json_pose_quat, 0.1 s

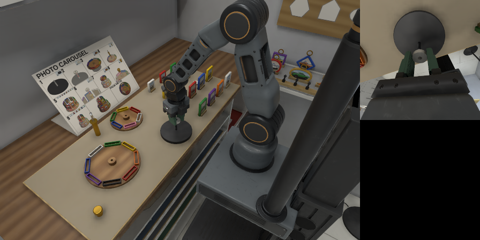R 389 -11 90, 0 0 -100, -30 -95 0, 30. Base. Camera -9 590 770, 39 -61 -69, -85 -53 -1
{"arm": {"position": [0.389, -0.011, 0.090], "rotation": [0.002, -0.988, 0.154, -0.002], "gripper": 0.030}, "base": [0.000, 0.000, 0.000]}

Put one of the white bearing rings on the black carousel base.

{"arm": {"position": [0.392, -0.011, 0.086], "gripper": 0.021}}
